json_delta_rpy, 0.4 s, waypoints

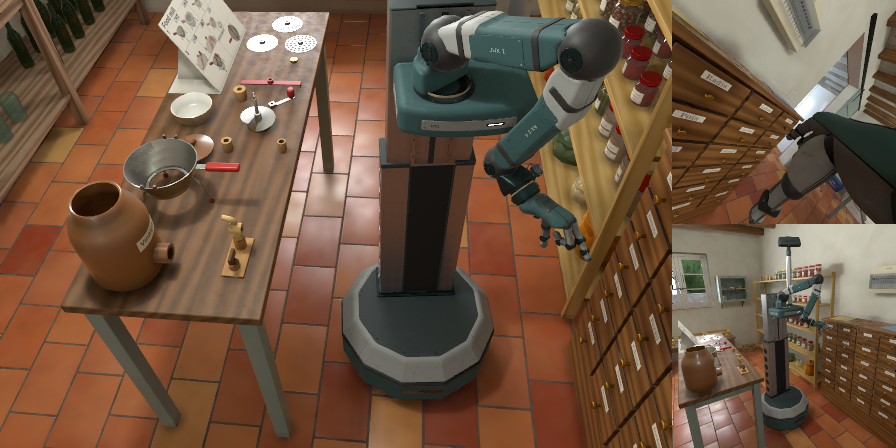R 368 246 184, 37 30 -88, 73 49 48, 72, tips 15 -12 123, 16 106 124, 6 44 74. Base. Camera 1144 -203 1186, -66 -4 -75, 0 100 -5

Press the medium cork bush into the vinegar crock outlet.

{"arm": {"position": {"x": -0.3, "y": -1.1, "z": -0.1}, "rotation": {"roll": 0.1, "pitch": 0.0, "yaw": 0.1}, "grip": 0.74, "thumb": {"thumb_x": -0.1, "thumb_y": 0.3, "thumb_z": 0.1}, "index": {"index_x": 0.2, "index_y": 0.1, "index_z": 0.4}, "middle": {"middle_x": 0.0, "middle_y": 0.0, "middle_z": -0.1}}, "base": {"forward": 96.8, "left": -11.7, "turn_left": -14.2}}
